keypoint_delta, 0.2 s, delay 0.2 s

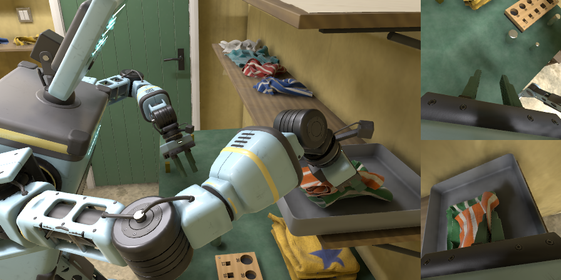R 303 405 572, 70 69 18, 11 14 -98, 4. L -73 648 986, 41 81 -42, -71 0 -70, 38. Base. Camera 1600, 0 47 88, 100 0 0

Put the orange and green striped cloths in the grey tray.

R500501501496495539505506458 L500500500 B500500500
